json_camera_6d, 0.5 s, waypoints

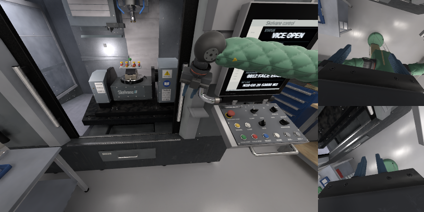R 135 -54 494, -9 59 80, 96 28 -10, 27. L -280 -234 151, 0 83 55, 100 -3 4, 110. Base. Head -3 33. Camera 757, 0 -83 -55
{"right": {"position": [0.135, -0.054, 0.494], "rotation": [0.281, -0.759, 0.588, 0.956, 0.277, -0.098], "gripper": 0.027}, "left": {"position": [-0.280, -0.234, 0.151], "rotation": [-0.052, -0.552, 0.832, 0.999, -0.032, 0.042], "gripper": 0.110}, "base": [0.000, 0.000, 0.000], "head": [-0.052, 0.577]}

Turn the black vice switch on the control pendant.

{"right": {"position": [0.134, -0.054, 0.494], "rotation": [0.280, -0.759, 0.587, 0.956, 0.276, -0.100], "gripper": 0.027}, "left": {"position": [-0.281, -0.234, 0.151], "rotation": [-0.053, -0.549, 0.834, 0.999, -0.029, 0.045], "gripper": 0.110}, "base": [-0.018, -0.125, -0.092], "head": [-0.054, 0.577]}
